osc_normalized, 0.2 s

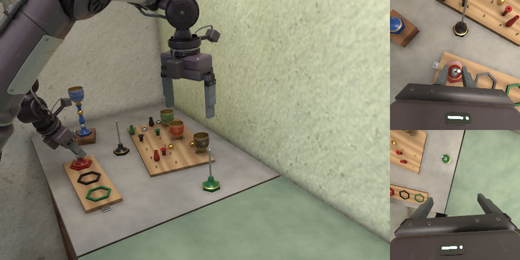R 527 -263 1111, 0 0 -100, 0 -100 0, 110. L 482 188 881, 52 -4 -86, -7 -100 0, 32. Base. Camera -41 -788 1406, 68 61 -42, 65 -76 -6

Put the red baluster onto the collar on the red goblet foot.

[0.000, 0.000, 0.000, 0.000, 0.000, 0.000, -1.00, 0.000, 0.000, 0.157, 0.000, 0.000, 0.000, 0.42, 0.000, 0.000, 0.000]
